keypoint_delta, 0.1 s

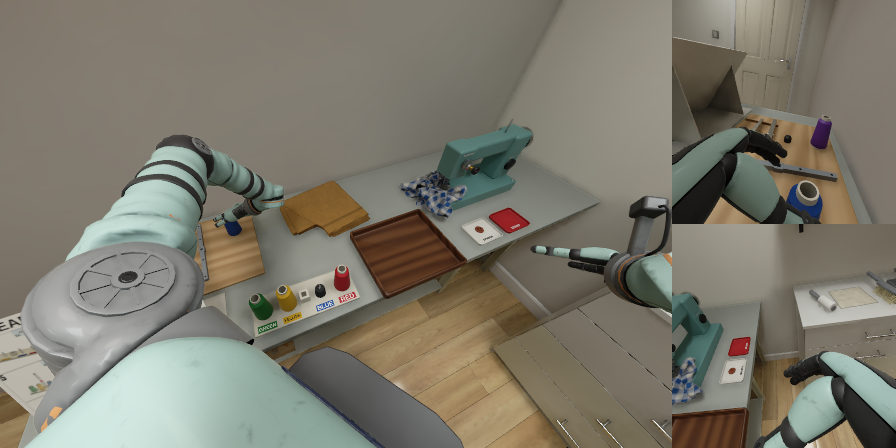R 384 343 217, -26 67 69, 93 36 0, 81, tips 13 -10 103, 18 89 104, 3 90 105. L -386 552 530, -63 59 50, 62 0 79, 70, tips 13 2 105, 18 -80 105, 3 -81 105. Base. Head 32 47. Camera 683, -2 76 65, 100 2 0

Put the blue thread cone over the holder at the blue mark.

R500500500 L496508502496500496504500505t500495500i499506500m500505500 B500500500
